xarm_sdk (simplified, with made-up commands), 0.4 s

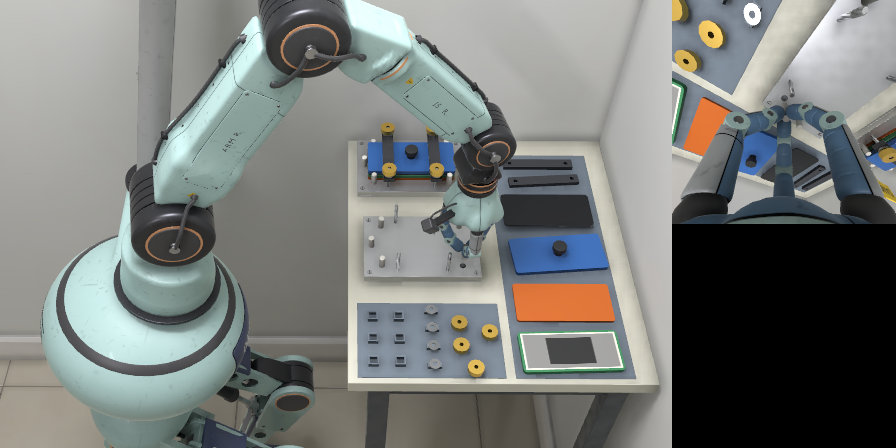R 412 67 63, 0 -1 -100, -9 100 -1, 3, tips 0 -8 145, 10 6 146, -9 5 146. Base. Camera 194 -843 1209, 0 64 -77, 100 -1 -1
arm.set_servo_cartesian([412.0, 66.7, 63.3, -179.6, 0.0, -174.6])
arm.set_gripper_position(19)
arm.move_thumb(0.0, -7.5, 145.5)
arm.move_index(9.5, 5.6, 145.5)
arm.move_middle(-8.7, 5.0, 145.7)
base.move(0.0, 0.0, 0.0)

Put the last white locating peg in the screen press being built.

arm.set_servo_cartesian([412.0, 66.7, 50.3, -179.9, 0.3, -174.5])
arm.set_gripper_position(125)
arm.move_thumb(0.0, 13.9, 130.8)
arm.move_index(-18.0, -10.0, 123.1)
arm.move_middle(18.5, -10.9, 122.6)
base.move(-0.2, 0.0, 0.0)
